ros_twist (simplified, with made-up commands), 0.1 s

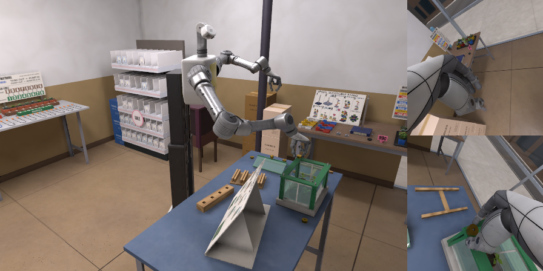R 653 -285 183, -1 -2 -100, 97 26 -1, 17, tips 15 27 134, 17 73 135, 7 47 75, -11 44 66. L 522 456 385, 0 0 -100, -98 -19 0, 18, tips 16 -34 134, 26 -68 135, 7 -68 135, -11 -44 71. Base. Camera 441 -1721 851, -20 91 -37, 98 21 -2

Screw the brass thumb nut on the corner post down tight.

right_twist: {linear: {x: -0.003, y: -0.001, z: -0.002}, angular: {x: 0.02, y: 0.04, z: 1.58}}
right_gripper: {position: 0.017}
right_thumb: {thumb_x: 0.000, thumb_y: 0.000, thumb_z: 0.000}
right_index: {index_x: 0.000, index_y: 0.000, index_z: 0.000}
right_middle: {middle_x: 0.000, middle_y: 0.002, middle_z: 0.011}
right_ring: {ring_x: 0.000, ring_y: 0.000, ring_z: 0.000}
left_twist: {linear: {x: 0.003, y: -0.001, z: -0.001}, angular: {x: 0.00, y: 0.00, z: 0.00}}
left_gripper: {position: 0.018}
left_thumb: {thumb_x: 0.000, thumb_y: 0.000, thumb_z: 0.000}
left_index: {index_x: 0.000, index_y: 0.000, index_z: 0.000}
left_middle: {middle_x: 0.000, middle_y: 0.000, middle_z: 0.000}
left_ring: {ring_x: 0.000, ring_y: 0.000, ring_z: 0.000}
cmd_vel: {linear: {x: 0.000, y: 0.000}, angular: {z: 0.00}}
